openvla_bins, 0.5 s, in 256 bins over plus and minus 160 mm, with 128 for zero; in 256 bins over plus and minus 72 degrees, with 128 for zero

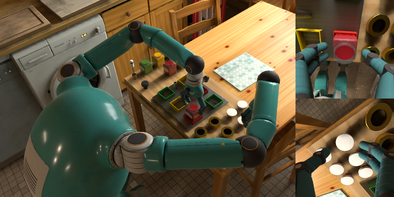R 445 98 1117, 11 68 72, -99 16 0, 57, tips 0 -38 146, 12 36 146, -12 36 146. L 198 34 1182, 11 67 73, 60 54 -59, 67, tips 0 43 145, 12 -42 146, -12 -42 146. Base. Camera 1747, -11 -68 -73

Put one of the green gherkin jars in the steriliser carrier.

128 128 128 128 128 128 116 128 128 128 128 128 128 128 128 128 112 53 135 128 128 127 142 128 128 128 128 128 128 128 128 128 128 128 128
